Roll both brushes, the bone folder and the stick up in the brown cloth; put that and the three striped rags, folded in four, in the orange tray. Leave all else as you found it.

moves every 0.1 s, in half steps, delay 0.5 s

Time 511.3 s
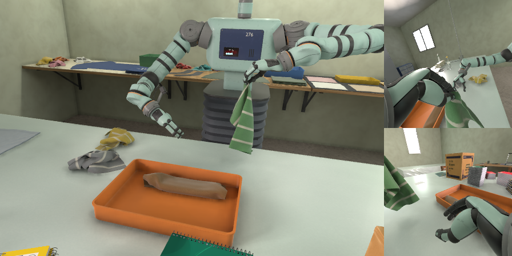C522 R489585458571569516522500402032t512517604i518562605m504562605e449557547 L547538463455581537587530540000t512463603i517454605m506453604e657500476

R508498492501492502500 L502496510487522499500
R507498495498492501500 L502496510487522501500
R505496496498492501500 L502496510487522501500e488500492
R505498496500492500500 L502496510489520500500
R507498495500494500500 L502494510489518500500
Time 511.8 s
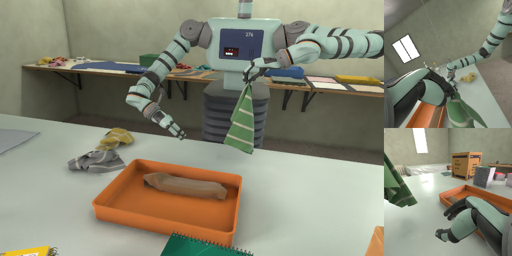C522 R490585456568570522531500405032t512517604i518562605m504562605e451555541 L548537466464586536593533515000t512463603i517454605m506453605e655505474

R507498495498494501500 L501496508489518500500
R505498496499494503500 L501496508489518500500
R503498497501494502500 L501496508491516499500
R504498498500496500500 L503496507491514499500
R504496498500496500500 L503496507492512501500
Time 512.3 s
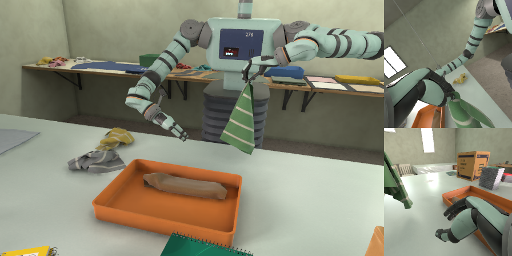C522 R492585454566570528539500408032t512517604i518562605m504562605e452554536 L549537468471590532594533491000t512463603i517454605m506453605e652505473

R504496498500496500500 L501496508494510500500
R504498498 L500498506496510500500
R502498499498498501500 L502498506496508500500
R502496499 L502496504496506502500
R503496501500498500500 L502496504
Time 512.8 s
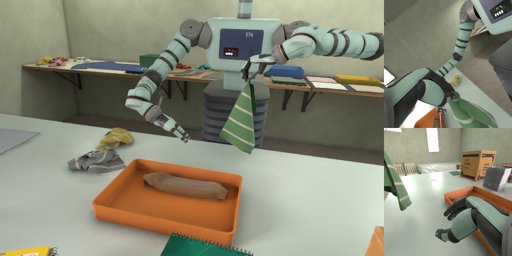C522 R493586453564570531543500410032t512517604i518562605m504562605e454553532 L549537469476593527591532473000t511463603i517454605m506452605e649506471

L502498504498502501500
hold
hold
hold
hold
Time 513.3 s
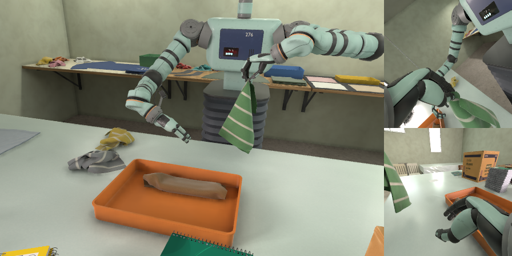C522 R494586452563571532546500411032t512517604i518562605m504562605e455552530 L549537470477594525588531465000t511463603i517454605m506452605e648506471

hold
hold
hold
hold
hold
